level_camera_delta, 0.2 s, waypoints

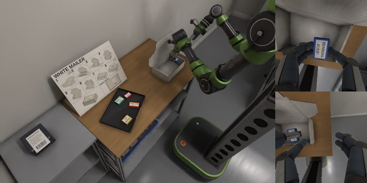R 379 731 1033, -29 93 23, 64 1 77, 75, tips 0 -47 146, 12 46 147, -12 46 147. L 274 818 945, -9 100 5, 55 1 84, 35, tips 0 25 145, 12 -26 147, -12 -27 146. Base. Camera 929, 1 79 61, 100 -1 0

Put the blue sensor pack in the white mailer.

R500500500500500500501t500500500i500501500m500500500 L500504500501500501486t500487497i500511497m500509498
